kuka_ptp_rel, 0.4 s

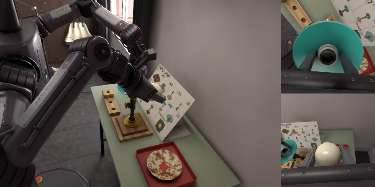R joints 153 91 -117 131 -73 0 -53, 484 -302 475, 74 20 -65, 18 -98 -10, 56. L joints 115 9 -117 81 -71 28 33, 528 27 289, 0 0 -100, 79 -61 0, 64. Torso joints 777. Base. Camera 225 -786 846, 32 76 -57, 94 -34 7

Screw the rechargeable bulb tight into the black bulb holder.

R: PTP_REL {A1 -0.15, A2 0.21, A3 -0.13, A4 0.16, A5 0.15, A6 -0.24, A7 -0.11}
R: GRIP(50.6)
L: PTP_REL {A1 -0.57, A2 0.09, A3 0.38, A4 -0.22, A5 -0.39, A6 -0.33, A7 45.08}
SET_torso({t1 1.8})
